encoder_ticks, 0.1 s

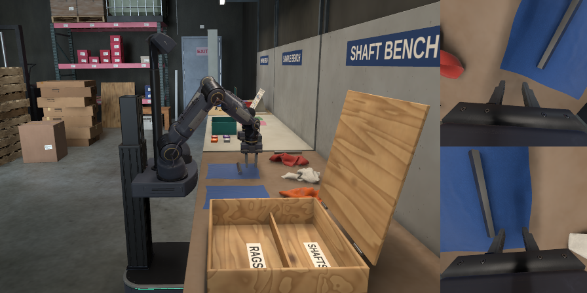R joints -15 41 9 95 -30 57 -48, 470 -61 851, 0 0 -100, 100 0 0, 36. L joints 1 33 18 98 -34 61 -38, 468 148 874, -1 0 -100, -96 -29 1, 36. Torso joints 435. Base. Camera 295 -1817 1374, 1 97 -23, 100 -1 -1
1878,2513,2156,3126,1709,2693,1499,36,2057,2422,2253,3167,1663,2738,1611,36,435,0,0,2048

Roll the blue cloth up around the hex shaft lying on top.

1890,2524,2152,3114,1705,2688,1486,36,2014,2487,2264,3134,1633,2732,1591,36,435,0,0,2048
